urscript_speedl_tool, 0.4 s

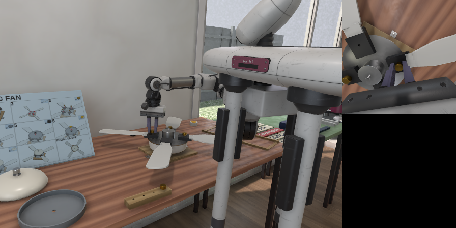R -73 385 1148, 0 100 0, -99 0 17, 20. Base. Camera 490, 1 25 97, 100 -4 0

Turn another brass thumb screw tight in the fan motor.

speedl(in_tool([0.000, -0.001, 0.000, 0.00, 0.00, 0.07]), a=5)
rq_move(174)
set_base([0.000, 0.000, 0.000])
